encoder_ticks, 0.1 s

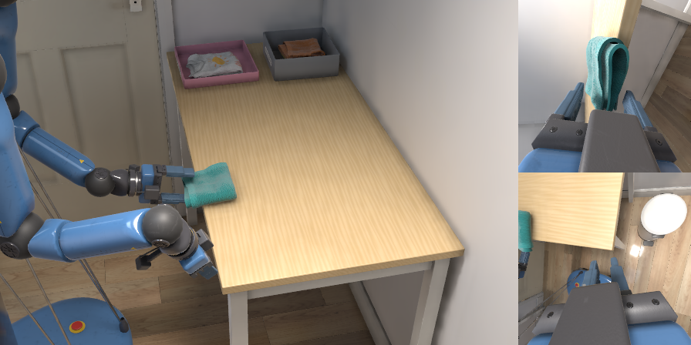R joints 26 -4 117 28 -99 -33, 448 -279 81, 37 33 -87, 31 -93 -22, 23. L joints -37 -21 91 -96 -37 17, 449 102 9, 98 0 -21, -21 0 -98, 74. Torso joints 667. Base. Camera 349 -1309 1093, 16 79 -60, 98 -21 0
2341,1999,3379,2364,919,1672,23,1626,1807,3086,952,1632,2242,74,667,0,0,2048

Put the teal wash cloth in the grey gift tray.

2341,1999,3379,2364,919,1672,23,1650,1826,3065,907,1648,2272,74,667,0,0,2048
